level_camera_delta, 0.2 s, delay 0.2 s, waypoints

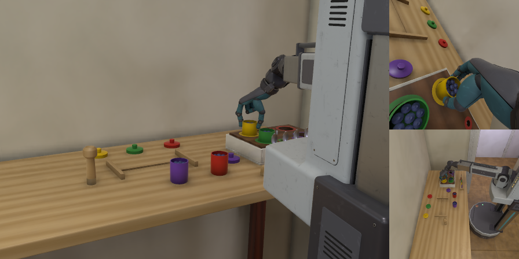R 195 367 1450, 2 100 4, -85 0 52, 45, tips 15 14 122, 24 74 123, 7 74 124, -8 28 65, -17 31 57. Base. Camera 464, 0 26 97, 100 -2 0

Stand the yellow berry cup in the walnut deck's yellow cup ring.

R500508499500500500485t500508499i499497500m500495499r500500499l500500501 B501500500
